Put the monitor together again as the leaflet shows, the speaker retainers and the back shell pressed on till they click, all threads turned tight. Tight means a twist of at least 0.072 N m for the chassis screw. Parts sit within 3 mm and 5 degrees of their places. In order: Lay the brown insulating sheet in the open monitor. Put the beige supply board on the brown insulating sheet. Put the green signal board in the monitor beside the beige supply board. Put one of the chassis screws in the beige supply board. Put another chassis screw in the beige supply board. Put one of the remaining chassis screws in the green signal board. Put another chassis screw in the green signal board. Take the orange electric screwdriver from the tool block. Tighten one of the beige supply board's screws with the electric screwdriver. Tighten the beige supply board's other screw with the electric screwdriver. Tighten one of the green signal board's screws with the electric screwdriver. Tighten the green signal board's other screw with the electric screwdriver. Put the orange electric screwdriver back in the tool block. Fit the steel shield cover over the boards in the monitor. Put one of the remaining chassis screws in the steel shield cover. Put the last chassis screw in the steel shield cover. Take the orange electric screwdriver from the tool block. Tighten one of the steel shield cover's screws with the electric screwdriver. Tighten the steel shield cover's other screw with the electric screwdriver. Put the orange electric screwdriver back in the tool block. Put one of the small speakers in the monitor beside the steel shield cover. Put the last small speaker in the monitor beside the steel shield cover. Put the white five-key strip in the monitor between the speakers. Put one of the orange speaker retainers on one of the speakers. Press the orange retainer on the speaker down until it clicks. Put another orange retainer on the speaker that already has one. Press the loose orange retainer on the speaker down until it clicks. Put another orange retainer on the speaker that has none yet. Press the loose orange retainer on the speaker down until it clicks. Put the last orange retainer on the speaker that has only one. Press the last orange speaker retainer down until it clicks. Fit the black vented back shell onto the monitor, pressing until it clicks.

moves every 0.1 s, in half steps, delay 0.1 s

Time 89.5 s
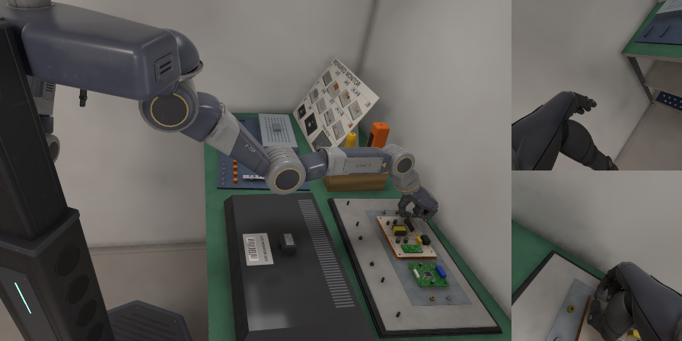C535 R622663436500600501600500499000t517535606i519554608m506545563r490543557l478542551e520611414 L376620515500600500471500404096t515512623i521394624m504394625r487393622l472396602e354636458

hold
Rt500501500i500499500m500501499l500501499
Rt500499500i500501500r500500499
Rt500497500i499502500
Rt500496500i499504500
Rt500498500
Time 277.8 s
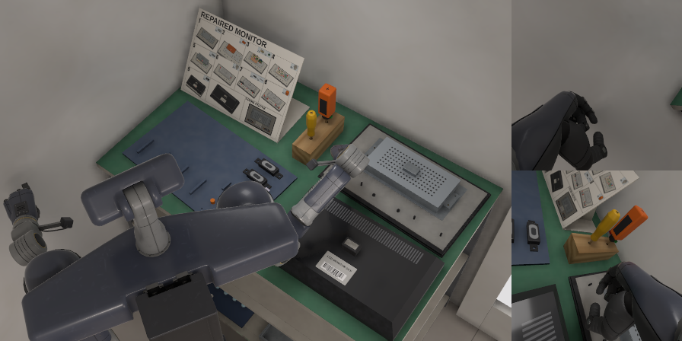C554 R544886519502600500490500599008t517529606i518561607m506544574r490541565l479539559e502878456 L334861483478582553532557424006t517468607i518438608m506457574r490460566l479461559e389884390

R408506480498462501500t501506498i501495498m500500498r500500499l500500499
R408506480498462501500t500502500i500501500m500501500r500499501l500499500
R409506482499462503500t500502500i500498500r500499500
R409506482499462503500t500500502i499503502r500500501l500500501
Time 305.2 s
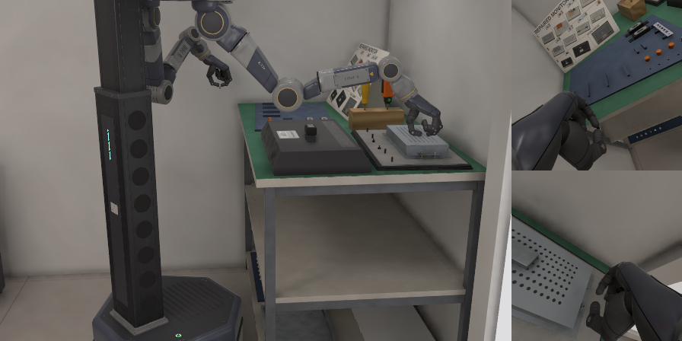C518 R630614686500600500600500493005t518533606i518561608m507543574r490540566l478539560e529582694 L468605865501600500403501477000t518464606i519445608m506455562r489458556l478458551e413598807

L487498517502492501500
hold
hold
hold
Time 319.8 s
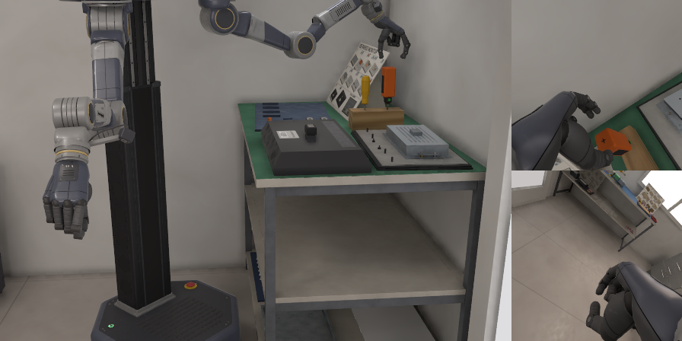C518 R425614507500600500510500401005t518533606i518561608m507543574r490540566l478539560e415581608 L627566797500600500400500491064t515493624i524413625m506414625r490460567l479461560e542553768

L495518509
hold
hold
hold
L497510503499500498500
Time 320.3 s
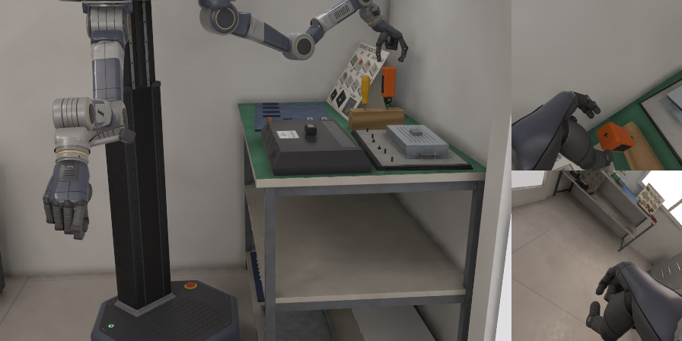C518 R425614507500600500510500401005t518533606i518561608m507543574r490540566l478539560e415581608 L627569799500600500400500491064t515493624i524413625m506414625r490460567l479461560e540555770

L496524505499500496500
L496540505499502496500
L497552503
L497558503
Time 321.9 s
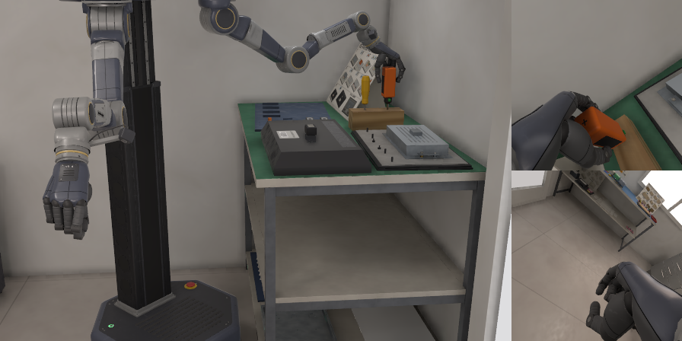C518 R425614507500600500510500401005t518533606i518561608m507543574r490540566l478539560e415581608 L626588800502600499400502492051t515486624i524420625m506420625r490460567l479461560e536565768

Lt500496500i500505500m500505500
Lt500496500i500505500m500505500
Lt500496500i500505500m500505500
Lt500496500i500505500m500505500
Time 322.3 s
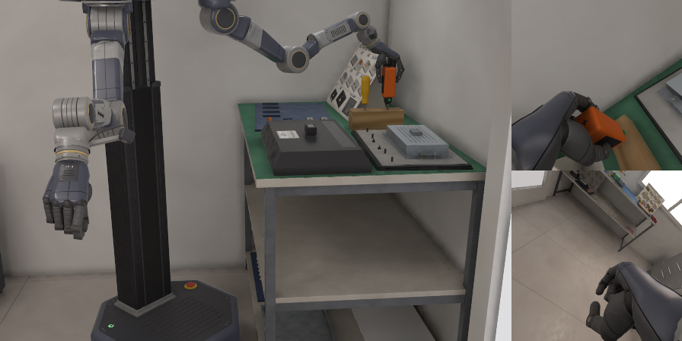C518 R425614507500600500510500401005t518533606i518561608m507543574r490540566l478539560e415581608 L626588800502600499400502492041t515482624i524426626m506426625r490460567l479461560e536565768

Lt500495499i500503499m500503499r500500499
Lt501479496i499510498m500509497r500500497l500500498
Lt503465489i498516496m500515494
Lt504462486i498519495m499518493r500500497l501500497
Lt504461485i498521494m499520492r500500497
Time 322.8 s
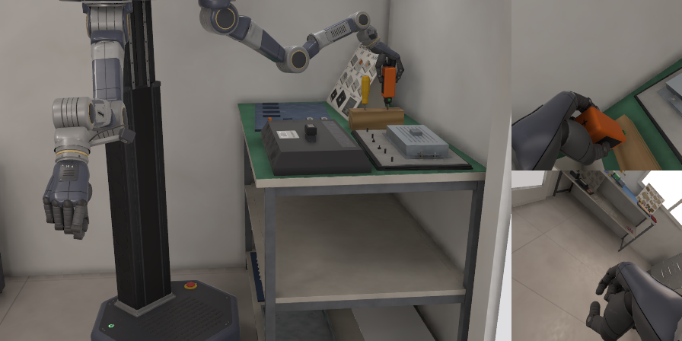C518 R425614507500600500510500401005t518533606i518561608m507543574r490540566l478539560e415581608 L626588800502600499400502492036t515479624i523428625m506428625r490460564l479461558e536565768

Lt504462486r500500497l501499497
Lr500500497
Lr500500497l500500498
Ll500500498
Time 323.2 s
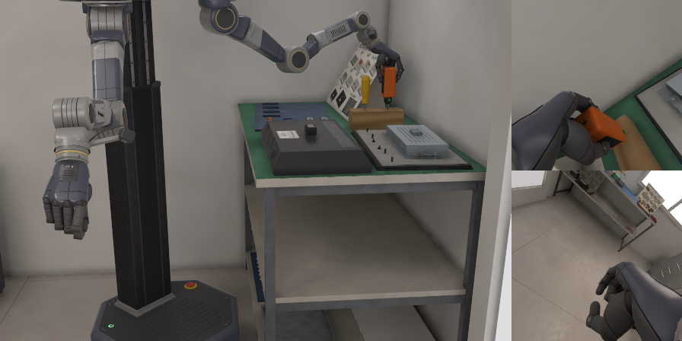C518 R425614507500600500510500401005t518533606i518561608m507543574r490540566l478539560e415581608 L626588800502600499400502492036t515479624i524428625m506428625r490460560l479460555e536565768

L498496501r500499497l500500498
L498482501
L498464501l500499498
L498436499
L496418499r500499499
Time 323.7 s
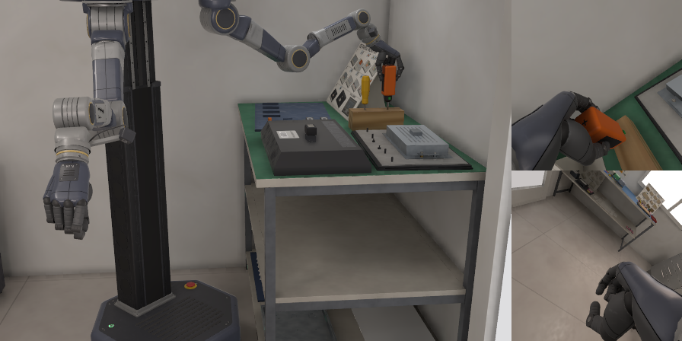C518 R425614507500600500510500401005t518533606i518561608m507543574r490540566l478539560e415581608 L626585800502600499400502492036t515479624i524428625m506428625r490459558l479460552e537564768

L498418493
L501432484500502500500
L512448453500506500500r499499499l500499499
L520462425500510500500
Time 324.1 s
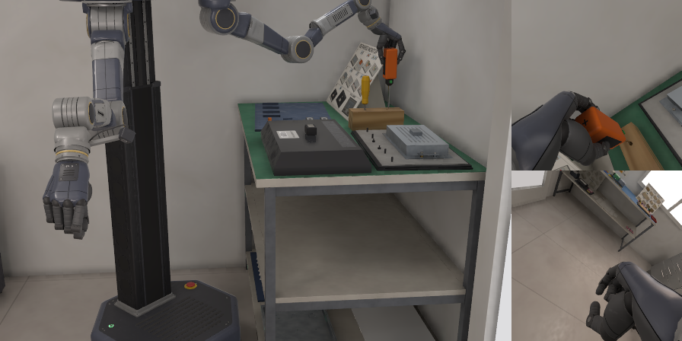C518 R425614507500600500510500401005t518533606i518561608m507543574r490540566l478539560e415581608 L627569799502600499400502493036t515479624i524428625m506428625r490458557l478459551e540556769

L523474407500514500500
L525486401501514502500
L523502400501514502500
L521520406500514500500
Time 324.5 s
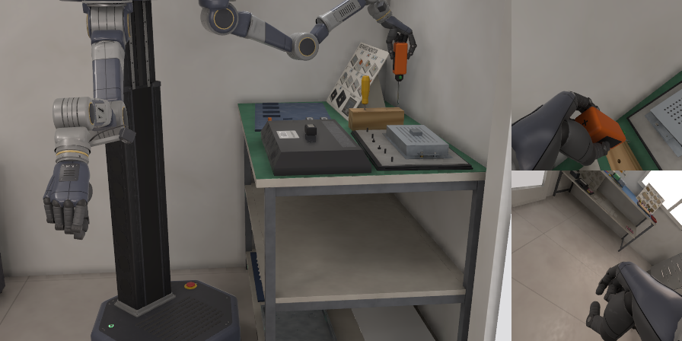C518 R425614507500600500510500401005t518533606i518561608m507543574r490540566l478539560e415581608 L632564780501600500400501502036t515479624i524428625m506428625r490458556l478458551e544553762

L520536418500512500500
L518546432499510502500
L511542457500508500500
L502532480500504500500
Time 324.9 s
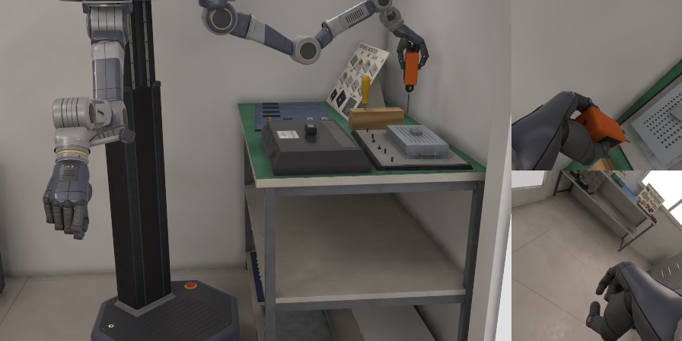C518 R425614507500600500510500401005t518533606i518561608m507543574r490540566l478539560e415581608 L637572762500600500401499511036t515479624i524428625m506428625r490458556l478458551e545556754

L497514495
hold
hold
hold
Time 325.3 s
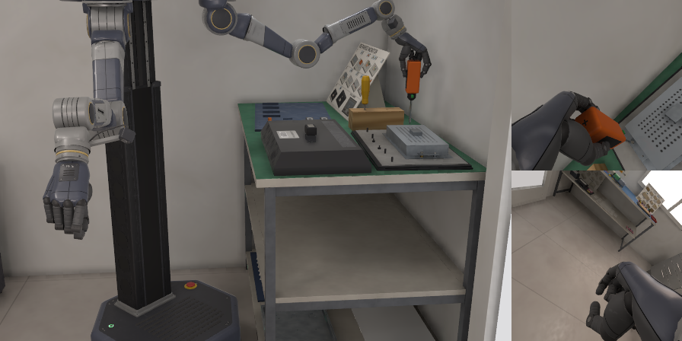C518 R425614507500600500510500401005t518533606i518561608m507543574r490540566l478539560e415581608 L638577759499600500401499513036t515479624i524428625m506428625r490458556l478458551e544558753

L498502501496500499500
L496508505494500498500
L496512505
L497508503498500499500
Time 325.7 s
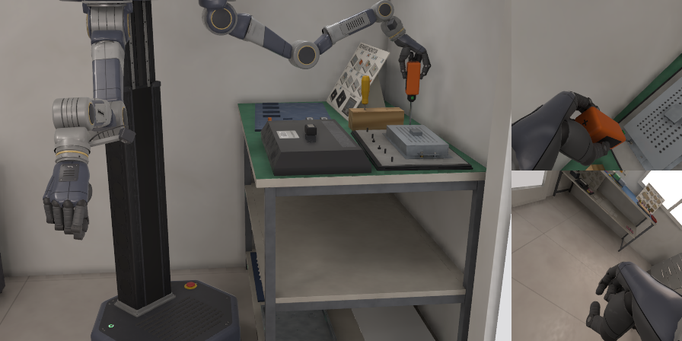C518 R425614507500600500510500401005t518533606i518561608m507543574r490540566l478539560e415581608 L638579760500600498401500513036t515479624i524428625m506428625r490458556l478458551e544559753

L498504501
hold
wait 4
L496494501
hold
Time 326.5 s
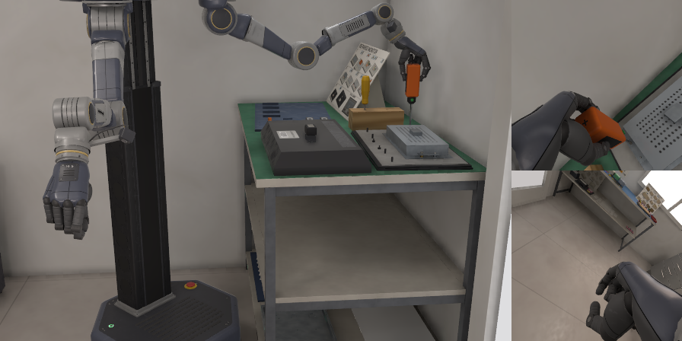C518 R425614507500600500510500401005t518533606i518561608m507543574r490540566l478539560e415581608 L638580760500600497401500513036t515479624i524428625m506428625r490458556l478458551e543560753

hold
hold
L498498499
L498504499
L496508501
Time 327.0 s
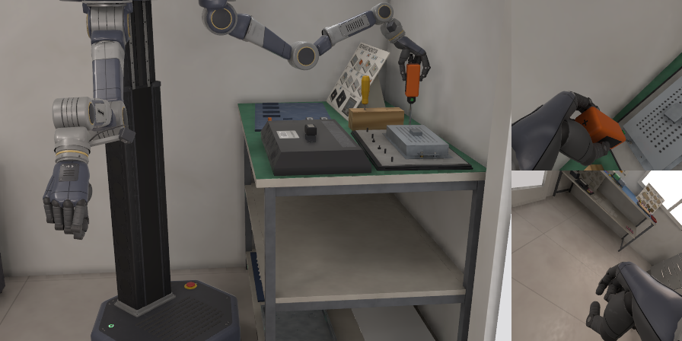C518 R425614507500600500510500401005t518533606i518561608m507543574r490540566l478539560e415581608 L638580760500600497401500513036t515479624i524428625m506428625r490458556l478458551e543560753

L496508501
L498508501
L498512499
L498514499
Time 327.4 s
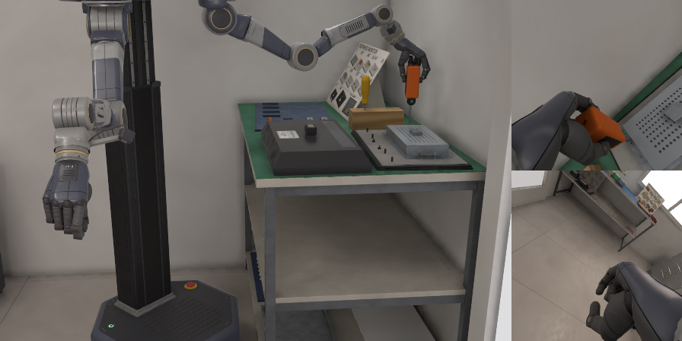C518 R425614507500600500510500401005t518533606i518561608m507543574r490540566l478539560e415581608 L638581760500600497401501513036t515479624i524428625m506428625r490458556l478458551e543561753

L498518501
L498518501
L498520501
L498522501
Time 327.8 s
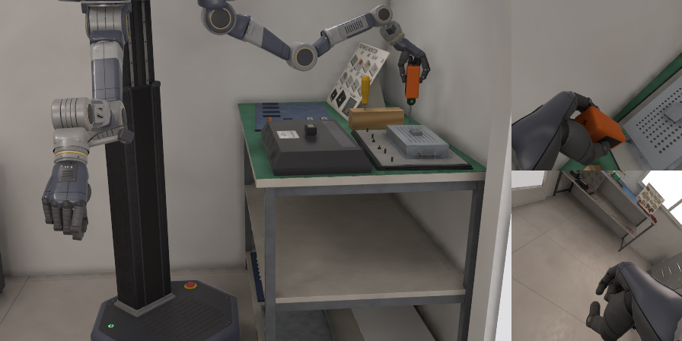C518 R425614507500600500510500401005t518533606i518561608m507543574r490540566l478539560e415581608 L638581760501600497401501513036t515479624i524428625m506428625r490458556l478458551e543561753

hold
L498522501
hold
L498524501
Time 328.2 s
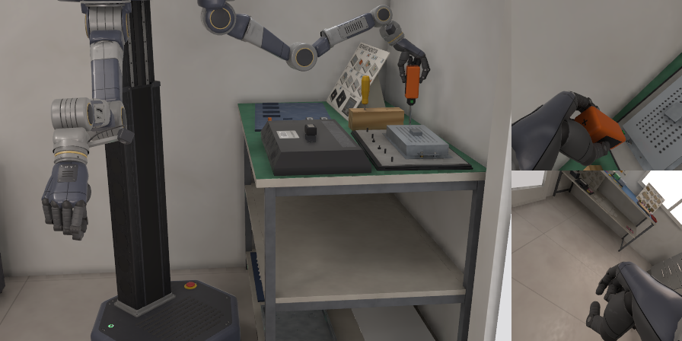C518 R425614507500600500510500401005t518533606i518561608m507543574r490540566l478539560e415581608 L638582760501600498401501513036t515479624i524428625m506428625r490458556l478458551e543561753

Lt504461485m499519494r500499500
hold
hold
hold
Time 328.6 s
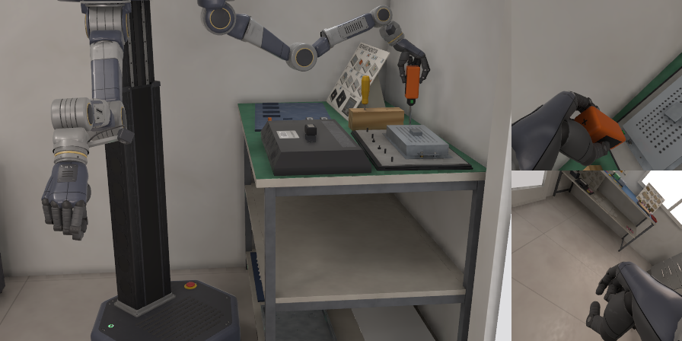C518 R425614507500600500510500401005t518533606i518561608m507543574r490540566l478539560e415581608 L638582760501600498401502513036t515479624i524428625m506428625r490457556l478458551e543561753

hold
hold
L498524501
hold
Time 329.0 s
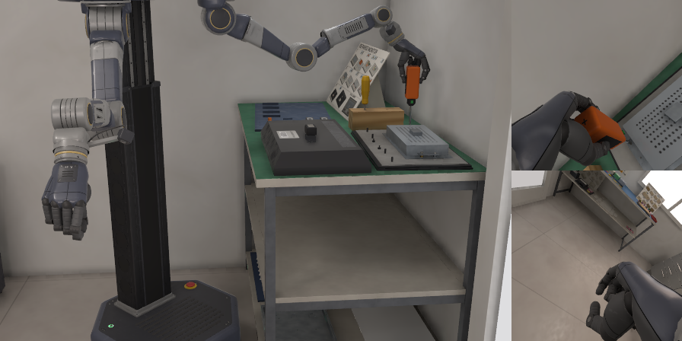C518 R425614507500600500510500401005t518533606i518561608m507543574r490540566l478539560e415581608 L638582760501600498401502513036t515479624i524428625m505428625r490457556l478458551e543561753

hold
hold
hold
hold
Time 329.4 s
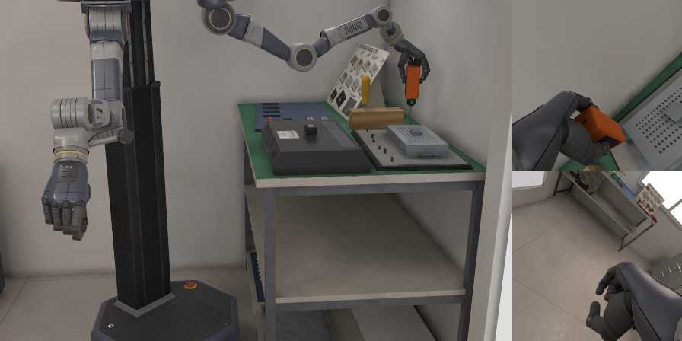C518 R425614507500600500510500401005t518533606i518561608m507543574r490540566l478539560e415581608 L638582760501600498401502513035t515479624i524428625m505428625r490457556l478458551e543562753

L498524501
hold
hold
hold
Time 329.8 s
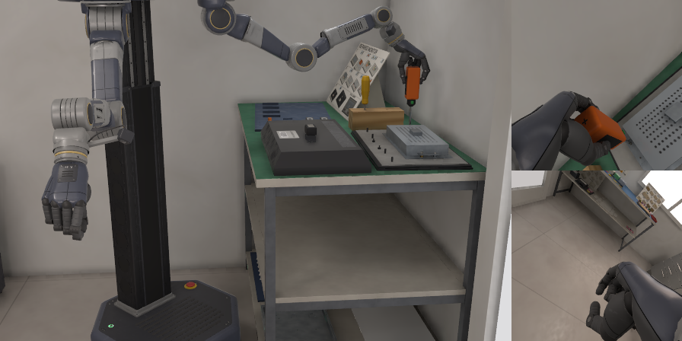C518 R425614507500600500510500401005t518533606i518561608m507543574r490540566l478539560e415581608 L638582760501600498401502512035t517479624i523428625m505429625r490457556l478458551e543562753

hold
Lt498461485i498522494m501517494
hold
Lt491461485m501513495
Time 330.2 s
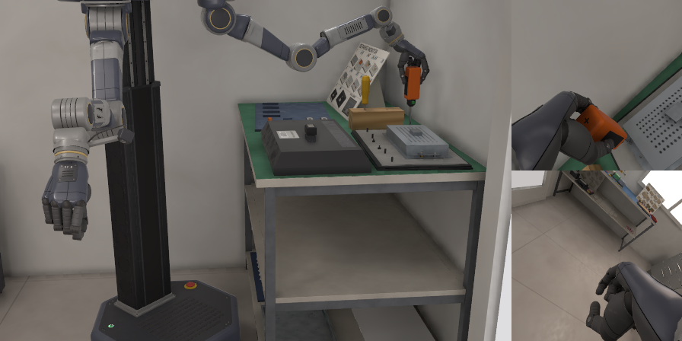C518 R425614507500600500510500401005t518533606i518561608m507543574r490540566l478539560e415581608 L638583760501600497401502512034t524479624i522428625m505432625r490457556l478458551e543562753

L499522498
Lt484461485m500510496
L499524496t482460485
Lt481460484
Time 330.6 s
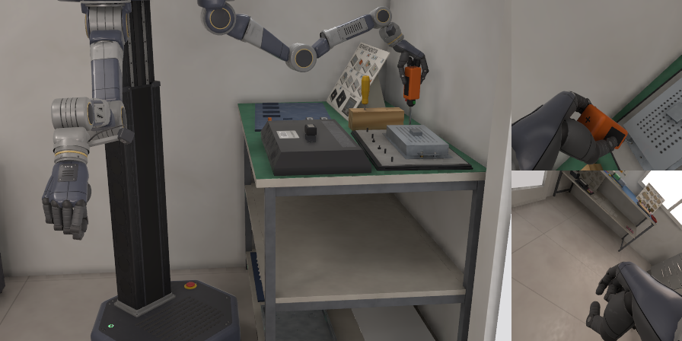C518 R425614507500600500510500401005t518533606i518561608m507543574r490540566l478539560e415581608 L638583760501600497401502510033t529479624i521428625m505434624r490457556l478458551e542562753

hold
hold
hold
L499518498
L498512499
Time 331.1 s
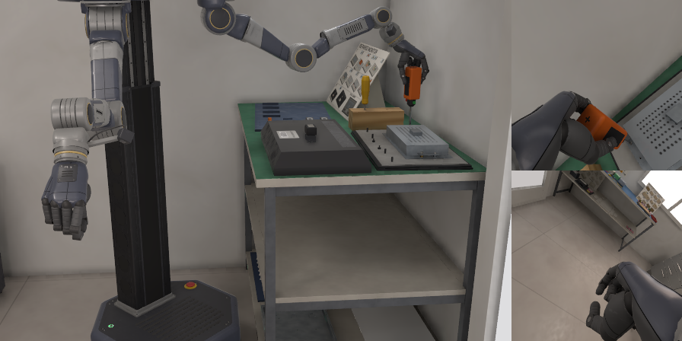C518 R425614507500600500510500401005t518533606i518561608m507543574r490540566l478539560e415581608 L638583760501600497401502510033t528479624i520427625m505434624r490457556l478458551e542562753

L498506499t481461484i502523493m501511496
L496502499
L496502499
hold
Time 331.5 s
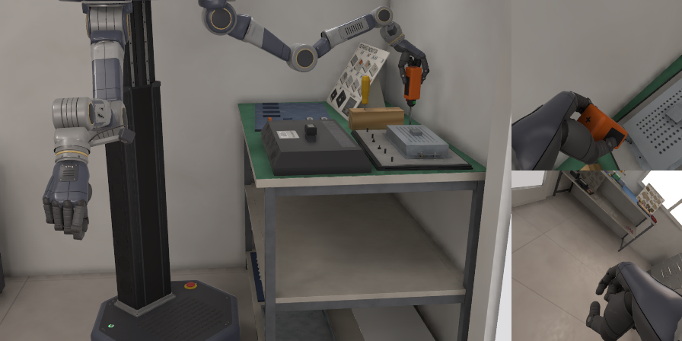C518 R425614507500600500510500401005t518533606i518561608m507543574r490540566l478539560e415581608 L638582760500600497400501510034t528479624i522427625m506433624r490457556l478458551e543562753

Li500522494m501510496
hold
Lt480464486i501519495m501509497
L497502497499502502500t480472491i501515497m501505499
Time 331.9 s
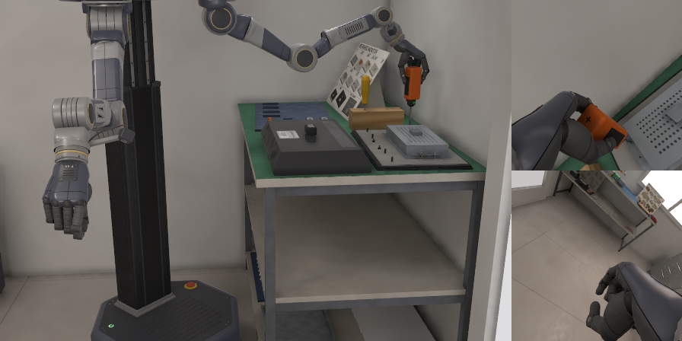C518 R425614507500600500510500401005t518533606i518561608m507543574r490540566l478539560e415581608 L638582760500600498400501510034t527479624i523427625m506433624r490457556l478458551e543562753

L497502497499494502500t481479494i501512498m501503499
L497502497500484500500t483483496i501510499m501501500
L499502498502476501500t484486497i501509499
L499502498501472502500t487488498i501508499m500502500
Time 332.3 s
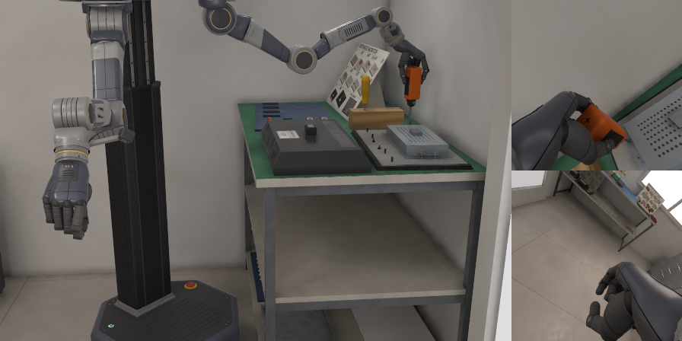C518 R425614507500600500510500401005t518533606i518561608m507543574r490540566l478539560e415581608 L638582760501600498400501498036t523480624i524426626m507430625r490457556l478458551e542563752

L499502498501468502500t489490498i500507499
L499502498501468502500t491490498i500506499m500502499
L496502499502470501500t494491498i500505499
L496502501502478501500t496492498l500500501
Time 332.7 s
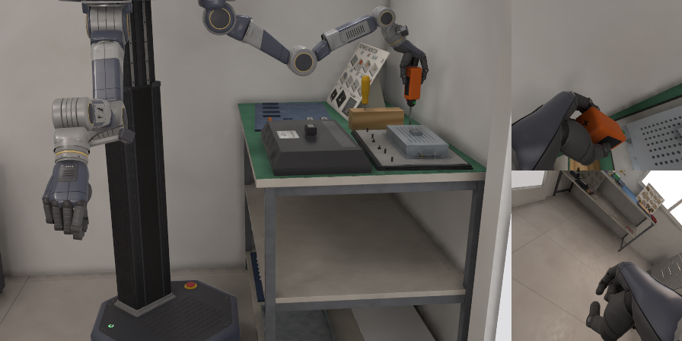C518 R425614507500600500510500401005t518533606i518561608m507543574r490540566l478539560e415581608 L638582759500600499403500474038t515481625i524428626m507428626r490457556l478458551e542564749

L498502501499486502500r500500501l501501501
L498502501499492502500t500492499i499503499
Lt501492499r500501501l501501501
Lr500501501
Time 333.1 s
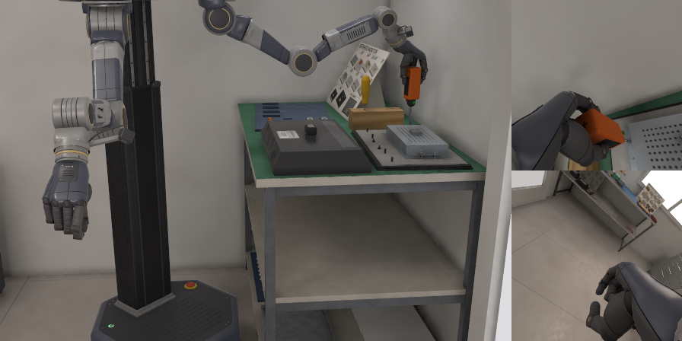C518 R425614507500600500510500401005t518533606i518561608m507543574r490540566l478539560e415581608 L638582759500600500407500464038t512481624i524429625m507428625r490457557l478459552e542564747

Lt502492499l500500501
Lt503488498i500504499m499505499r500500501l500500501
Lt504476494i499510498m499510497r500500501l500500501
Lt505463488i498516496m499517494
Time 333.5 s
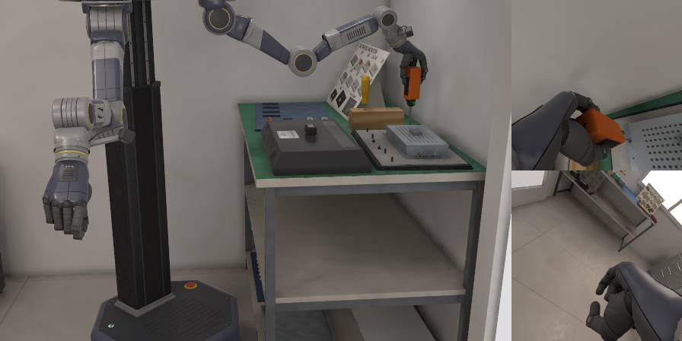C518 R425614507500600500510500401005t518533606i518561608m507543574r490540566l478539560e415581608 L637582759500600500406500465038t513481624i524429625m507428625r490458558l478459553e542564747

L499500502500498500500t506459485i498519495m499519493r500500499l500500499
L499498502500494500500r500499498
L498498501500494500500l500499498
L498496501500494500500t506461485r500499498
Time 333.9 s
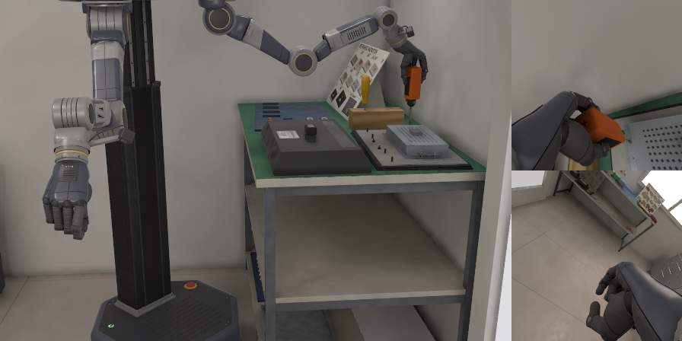C518 R425614507500600500510500401005t518533606i518561608m507543574r490540566l478539560e415581608 L638582759500600500407500462036t514479624i525429625m507428625r490458557l478459552e542564747

L498496501500492500500m499520493
L498496501498492499500
L498494501500494500500
L498492501500494500500
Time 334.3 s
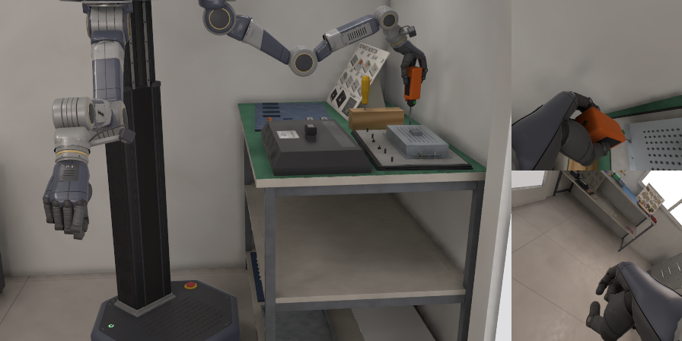C518 R425614507500600500510500401005t518533606i518561608m507543574r490540566l478539560e415581608 L638582759500600500410500457036t515479624i525429625m507428625r490457556l478458551e543564746

L498484499i497520494
L498478499500498500500
hold
L498492501
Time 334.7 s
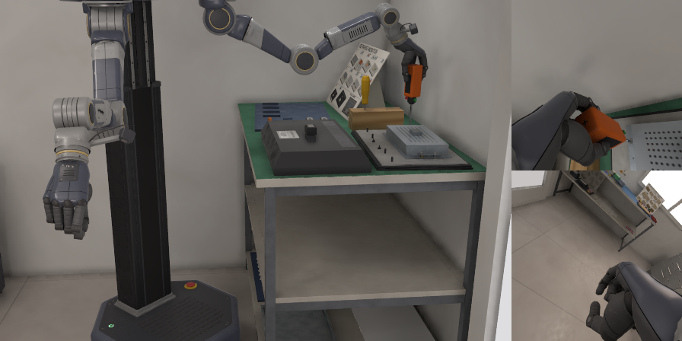C518 R425614507500600500510500401005t518533606i518561608m507543574r490540566l478539560e415581608 L638580759499600500411499455036t515479624i525428625m507428625r490457556l478458551e543562746

L498494501
hold
hold
L498480501t506461485
L496462499498504499500
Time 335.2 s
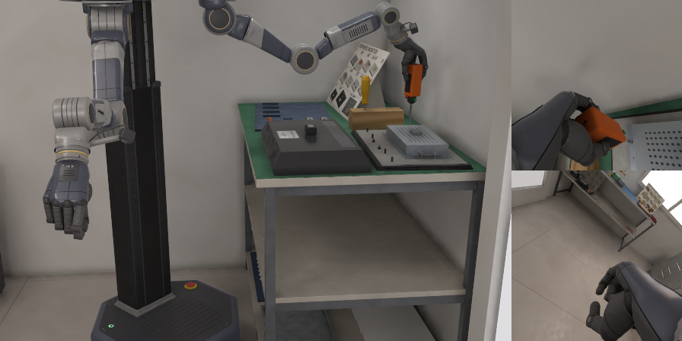C518 R425614507500600500510500401005t518533606i518561608m507543574r490540566l478539560e415581608 L638580759499600500411499455036t515479624i525428625m507428625r490457556l478458551e543562746

L496442493498512499500
L493432481500520500500
L490440455500528500500
L487464430500534500500
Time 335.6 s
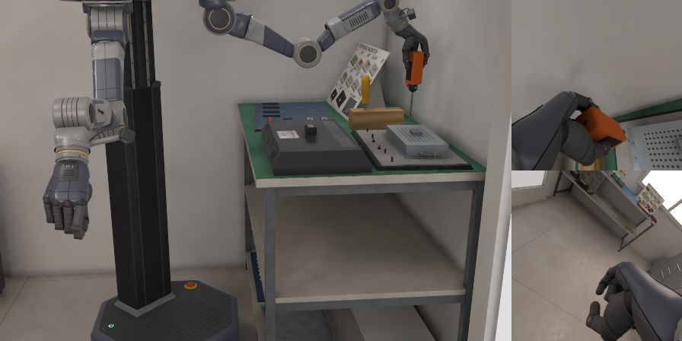C518 R425614507500600500510500401005t518533606i518561608m507543574r490540566l478539560e415581608 L637568756500600500406499465036t516479624i525428625m507429625r490457556l478458551e546557746

L487482417500534500500
L486490413499536502500
L484494412498536501500
L484496412498536499500
